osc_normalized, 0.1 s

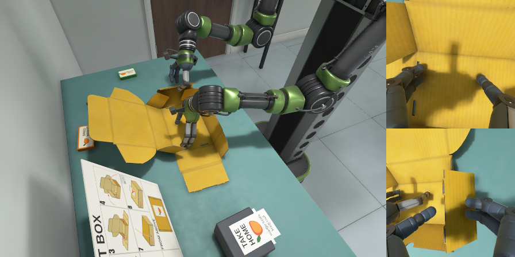R 538 -133 109, 39 11 -92, -6 -99 -14, 48, tips 0 -33 130, 12 32 130, -12 32 131. L 582 23 21, 35 -1 -94, -12 -99 -4, 100, tips 0 59 146, 12 -58 147, -12 -58 146. Base. Camera 771 521 714, -27 -56 -78, -91 41 2

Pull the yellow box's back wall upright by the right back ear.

[-0.006, -0.066, -0.025, 0.000, 0.000, 0.000, 0.24, 0.000, 0.000, 0.000, 0.000, 0.000, 0.000, 0.000, 0.000, 0.000, 0.000, 0.000, 0.000, 0.000, 0.000, 0.000, -0.59, 0.000, 0.000, 0.000, 0.000, 0.000, 0.000, 0.000, 0.000, 0.000, 0.000, 0.000, 0.000]
